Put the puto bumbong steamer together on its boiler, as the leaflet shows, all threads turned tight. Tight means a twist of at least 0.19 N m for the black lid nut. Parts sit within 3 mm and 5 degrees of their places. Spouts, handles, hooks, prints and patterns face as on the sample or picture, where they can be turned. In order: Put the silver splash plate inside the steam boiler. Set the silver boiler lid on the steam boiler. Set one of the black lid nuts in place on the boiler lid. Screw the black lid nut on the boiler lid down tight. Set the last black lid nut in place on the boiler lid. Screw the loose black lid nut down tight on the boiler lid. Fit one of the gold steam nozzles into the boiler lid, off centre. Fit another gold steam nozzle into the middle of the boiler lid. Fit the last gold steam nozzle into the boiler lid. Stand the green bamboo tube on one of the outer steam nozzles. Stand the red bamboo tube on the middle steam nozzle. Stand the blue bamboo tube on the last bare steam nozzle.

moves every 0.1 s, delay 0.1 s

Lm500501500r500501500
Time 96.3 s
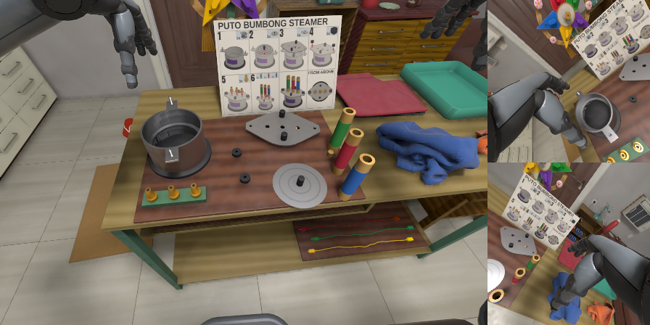C551 R587541348500600500493500600096t517487622i529606624m506607625r482607621e619516241 L453552350501600499507499400096t517513622i529394623m506393625r482393621e386544278

L504502499t500497501i500502501
L509506498500501500500t500493502i500504501m500502500r500503500
L517512497500502500500t500498500i500501500m500501500
L525517496500503500500t500488503i499507502m500507500r500504500
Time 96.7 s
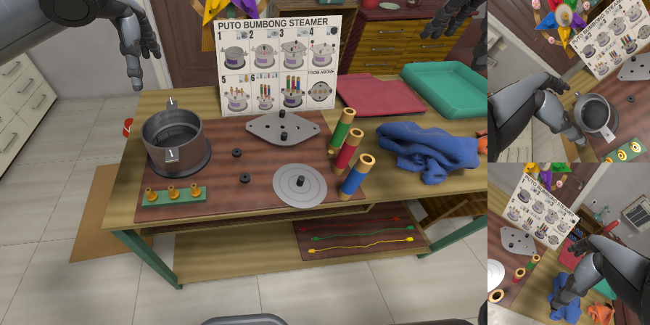C551 R587541348500600500493500600096t517487622i529606624m506607625r482607621e619516241 L457555349501600499505499400095t517508623i529397624m506395625r482396621e388545280

L531520496500504500500t500499500i500502500m500503500
L532521495500504500500m500501500r500501500
L532521495500504500500t500501499i500501499m500503500r500504500
L532521495501504500500t500492502i500504501r501506500
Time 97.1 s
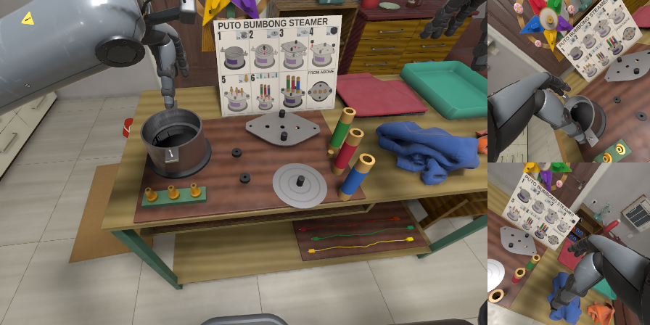C551 R587542348500600500493500600096t517487622i529606624m506607625r482607621e619516241 L470564347500600499500499400090t517506623i528400625m506399625r483399621e393549286

L532521495501504500500t500501500i500503500m500502500r500502500
L532521494500503500500t500500499i500503500m500504500r500503500
L533521494500503500500t500500499i500503500m500505500r500504500
L533522495500504500500t500498499i500504500m500505500r500505500
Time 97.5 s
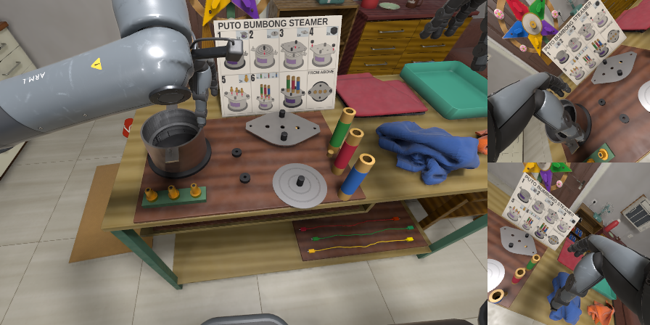C551 R587541348500600500493500600096t517487622i529606624m506607625r482607621e619516241 L485573345500600500494499400082t517503624i528405625m506404625r483405621e400553293

L532522495500504499500t500496500i500504500m500505500r500505500
L531521495500504499500t500496500i500504500m500505500r500504500
L532521495500504500500t500496500i500504500m500505500r500505500e520506512
L532521495500504500500t500496500i500504500m500504500
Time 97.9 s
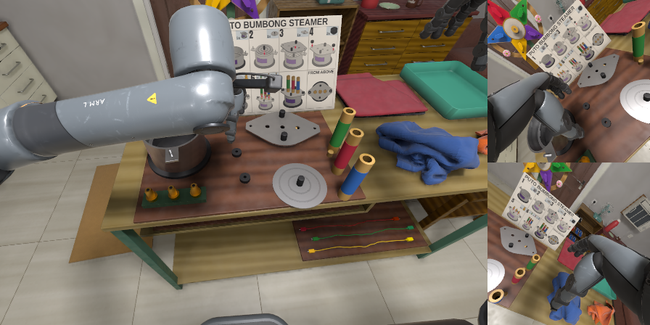C551 R587541348500600500493500600096t517487622i529606624m506607625r482607621e619516241 L499582342500600499488499401072t517498624i527410625m506410625r484410621e409557299

L532521495501504500500t500496500i500504500m500505500r500504500
L532522495501504500500t500496500i500504500r500504500
L532521494500503499500t500496500i500504500m500505500r500505500
L532521494500503499500t500496500i500504500
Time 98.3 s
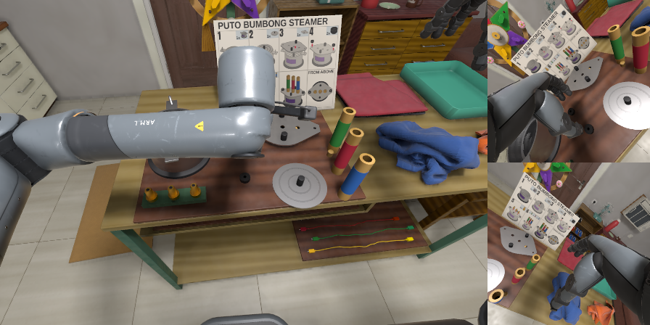C551 R587541348500600500493500600096t517487622i529606624m506607625r482607621e619516241 L513592340500600500483500401062t517494624i527415625m506416625r484416621e419561303

L532521495500504500500t500496500i500504500m500505500r500504500
L533521495500504500500t499496500i500504500r500504500
L533521495500504500500t499496500i500505500m500505500r500505500e525505505
L532522495501504500500t500496500i500505500e525505504
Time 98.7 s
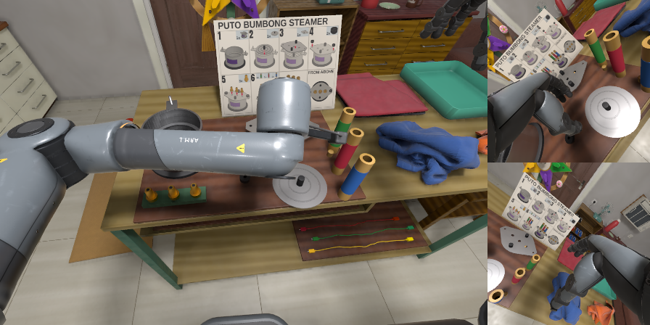C551 R587541348500600500493500600096t517487622i529606624m506607625r482607621e619516241 L527601338499600499477499403052t517489624i527420625m506421625r485421621e431564306

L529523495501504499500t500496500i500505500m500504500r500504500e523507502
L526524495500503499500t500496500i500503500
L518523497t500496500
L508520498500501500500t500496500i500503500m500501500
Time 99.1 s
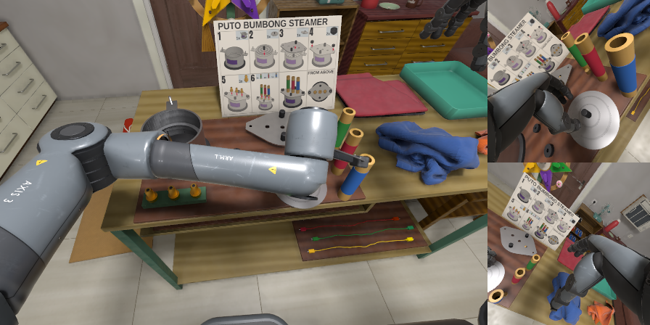C551 R587542348500600500493500600096t517487622i529606624m506607625r482607621e619516241 L538611336500600500473500404043t517484624i526425625m506425625r485424621e440568306

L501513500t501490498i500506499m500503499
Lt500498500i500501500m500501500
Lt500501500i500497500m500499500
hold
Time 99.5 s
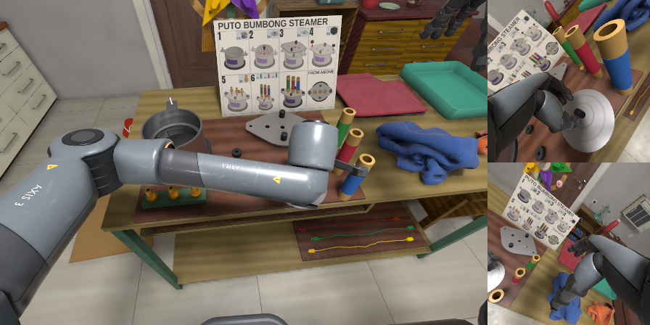C551 R587542348500600500493500600096t517487622i529606624m506607625r482607621e619516241 L539615336500600500472500404037t517480623i526427625m506426624r485425621e440569306

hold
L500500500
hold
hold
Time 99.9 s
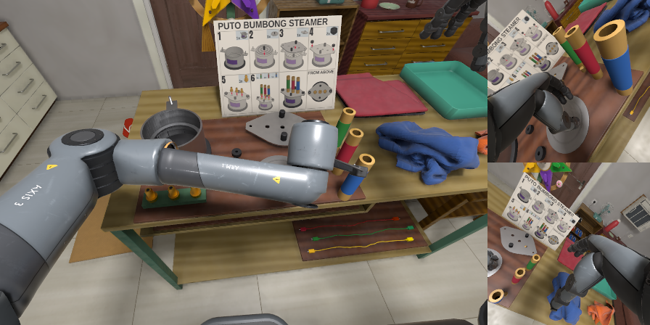C551 R587542348500600500493500600096t517487622i529606624m506607625r482607621e619516241 L539615336500600500472500404040t517481623i526425625m506425624r485425621e440569306

hold
L496498502
L490495505
L482492509
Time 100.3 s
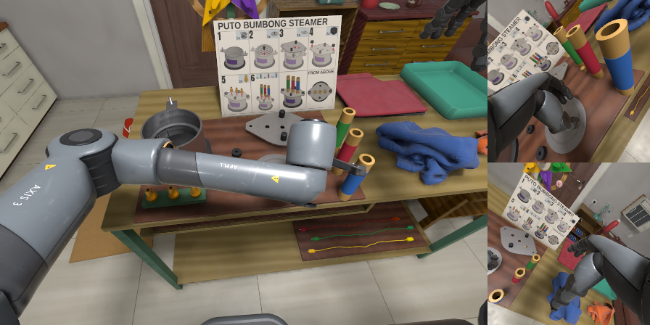C551 R587542348499600500493500600096t517487622i529606624m506607625r482607621e619516241 L537614337499600500472500404040t517481623i526425625m506425624r485425621e438569306

L477491512
L476495514
L479501512
L488507507e489499498
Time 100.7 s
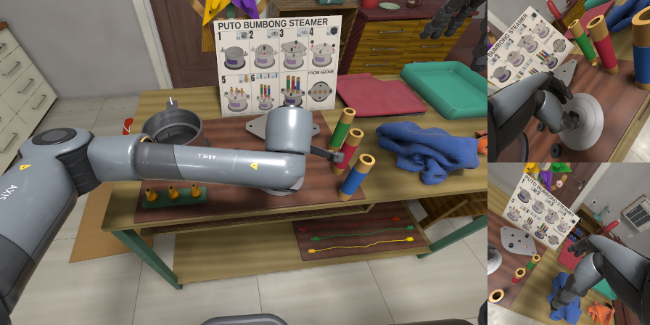C551 R587542348499600500493500600096t517487622i529606624m506607625r482607621e619516241 L527612342500600500472500404040t517481623i526425625m506425624r485425621e430568305

L496510502
L500507500
hold
hold
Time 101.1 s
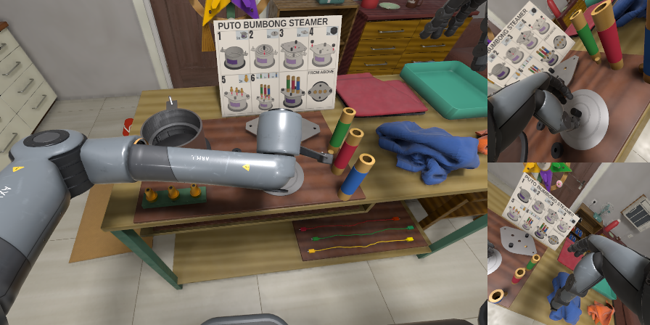C551 R587542348500600500493500600096t517487622i529606624m506607625r482607621e619516241 L526615343500600500472500404040t517481623i526425625m506425624r485425621e429568304

L500500500
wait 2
L497496502
L494493504
L494498503
L496505502
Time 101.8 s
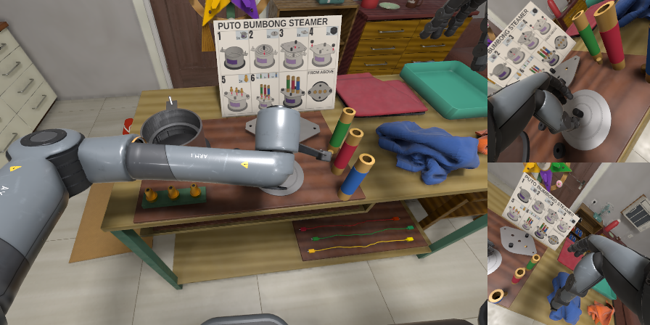C551 R587542348499600500493500600096t517487622i529606624m506607625r482607621e619516241 L525613344500600500473500404040t517481623i526425625m506425624r485425621e427568304

hold
L500502500
hold
hold
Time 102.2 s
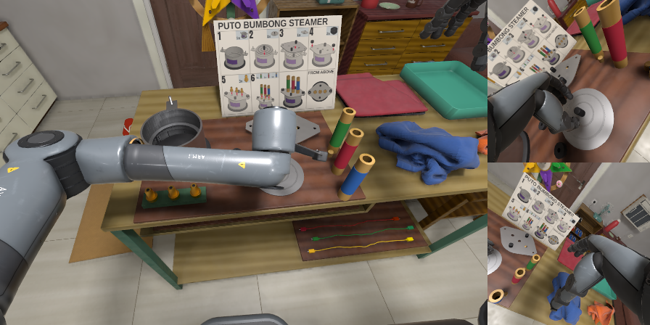C551 R587542348499600500493500600096t517487622i529606624m506607625r482607621e619516241 L524615344500600500472500404040t517481623i526425625m506425624r485425621e427568304

hold
L500505500
L500510500r500501500
L500514500t500496500i500502500m500501500
L500515500t500498500m500502500r500502500
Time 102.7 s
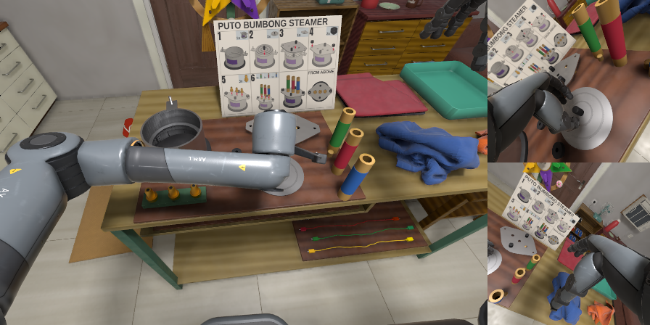C551 R587542348500600500493500600096t517487622i529606624m506607625r482607621e619516241 L524618344500600500472500404040t517481623i526425625m506425624r485425621e427570303

L500514500t500497500i500502500m500501500
L500511500t500492498i500505499m500503499
L500506500t500501500i500501500m500501500
Li500499500
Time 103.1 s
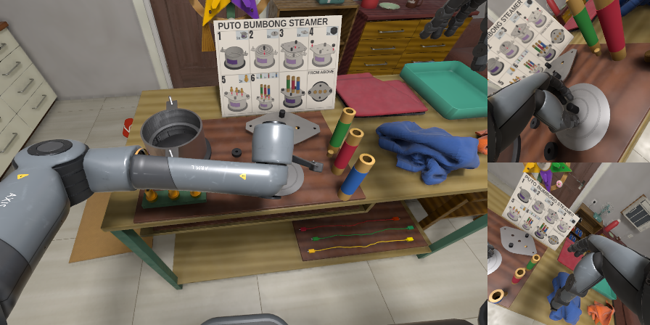C551 R587542348500600500493500600096t517487622i529606624m506607625r482607621e619516241 L524623344500600500472500404030t517475623i526429624m506427624r485427621e427573303

hold
Lt500499500i500502500m500502500r500503500
Lt500496500i500504500m500504500r500505500
Li500504500m500504500r500505500
